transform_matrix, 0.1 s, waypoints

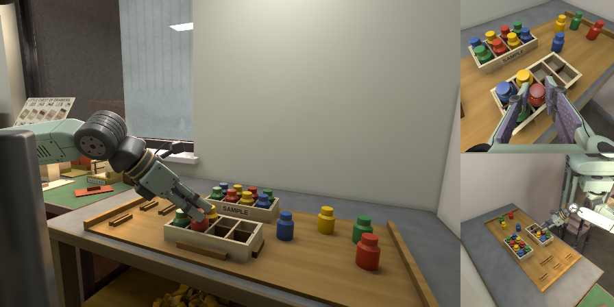R 417 -385 97, 3 -73 -68, -100 -3 0, 27. Base. Camera -75 -218 310, 88 -44 -17, -45 -89 2
matrix: 0.022 -0.999 0.026 0.417 -0.682 -0.034 -0.731 -0.385 0.731 -0.001 -0.682 0.097; gripper: 0.027
base: 0.000 0.000 0.000

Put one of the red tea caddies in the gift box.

matrix: 0.022 -0.999 0.026 0.417 -0.682 -0.034 -0.730 -0.384 0.731 -0.002 -0.683 0.090; gripper: 0.000
base: 0.000 0.000 0.001
